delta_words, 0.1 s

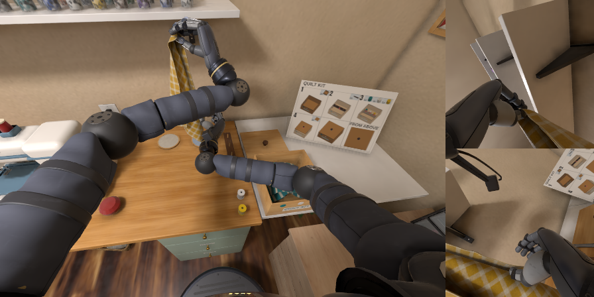R -65 390 544, -52 -14 84, 85 0 53, 31, tips 15 24 124, 21 70 125, 4 69 125, -13 70 121, -28 72 109. L -121 130 530, -95 -10 30, -23 87 -43, 0, tips 15 -42 125, 22 -53 126, 3 -51 126, -13 -47 122, -28 -49 109. Base. Head -8 48. Camera 657, 0 74 67, 100 0 0

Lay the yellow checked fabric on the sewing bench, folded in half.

R down 1 away 4 close 1t500500500i500501500m500500500r500500500l500501500 L right 0t505464482i497523489m501511494r500500500l500500500 B500500500
